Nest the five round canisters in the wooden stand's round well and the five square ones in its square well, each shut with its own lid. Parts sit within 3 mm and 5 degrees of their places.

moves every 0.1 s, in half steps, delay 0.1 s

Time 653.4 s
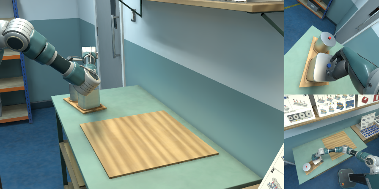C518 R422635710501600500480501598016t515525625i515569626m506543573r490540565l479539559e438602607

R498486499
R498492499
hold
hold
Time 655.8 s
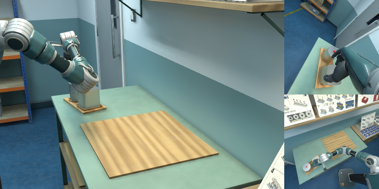C518 R398615701501600499479501598047t515504625i515589626m506543574r490540566l479539560e436601611

done
